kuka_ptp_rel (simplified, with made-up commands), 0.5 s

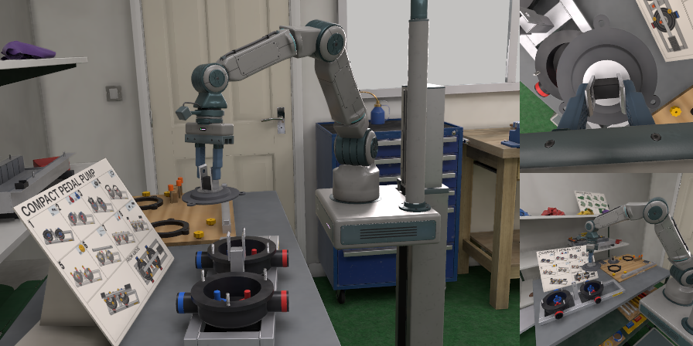R joints -58 28 -27 84 16 65 -27, 497 363 1116, 7 10 -99, 82 -58 0, 36. Torso joints 546. Base. Camera 434 1627 1399, -5 -97 -22, -100 6 -4

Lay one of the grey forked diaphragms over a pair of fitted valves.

PTP_REL {A1 -1.76, A2 10.37, A3 6.20, A4 -20.94, A5 -0.09, A6 9.00, A7 0.60}
GRIP(0.2)
